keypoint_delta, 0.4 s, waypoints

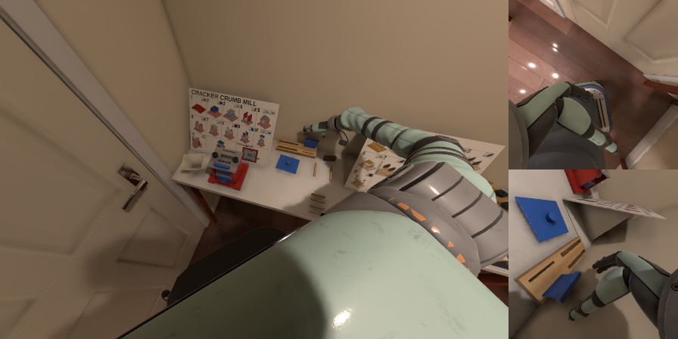R 289 597 582, 11 91 39, -96 0 28, 80, tips 13 -7 104, 18 86 105, 3 85 105. L -262 944 -20, 34 51 79, 25 -86 44, 81, tips 13 10 103, 18 -89 104, 3 -90 105. Base. Head -29 57. Camera 1562, 0 84 54, 100 0 0

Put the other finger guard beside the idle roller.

R500539498497498503506499501t500500500i500499500m500500500 L500500500t500500500 B500500500
